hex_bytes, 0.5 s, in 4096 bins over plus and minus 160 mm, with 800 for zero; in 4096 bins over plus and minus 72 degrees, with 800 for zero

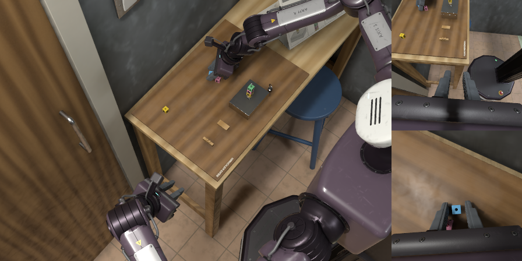R 26 1337 833, -46 89 7, 14 0 99, 31. L -79 1191 378, 46 70 54, 76 0 -65, 22. Base. Camera 1361, -2 91 42, 100 2 0

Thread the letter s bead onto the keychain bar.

8047FA7F77FA80A7FCE87800800800800800800CC1800800800
